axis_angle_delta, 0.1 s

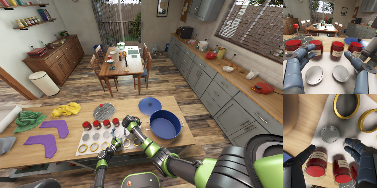R 522 1 949, 5 3 -100, -53 85 0, 76, tips 0 -47 146, 12 46 147, -12 46 147. L 504 149 990, 98 -12 -14, -12 -99 0, 75, tips 0 47 146, 12 -46 147, -12 -46 147. Base. Camera 114 -8 1834, 70 -8 -71, -11 -99 0

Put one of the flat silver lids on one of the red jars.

right position: -0.8 -0.4 -1.2; rotation: -0.31 0.93 -0.18 3.3; gripper: 7.6; thumb: 0.0 0.0 0.0; index: 0.0 0.0 0.0; middle: 0.0 0.0 0.0
left position: 0.0 0.0 0.0; gripper: 7.6; thumb: 0.0 0.1 0.0; index: 0.0 0.0 0.0; middle: 0.0 0.0 0.0
base: 0.0 0.0 0.0
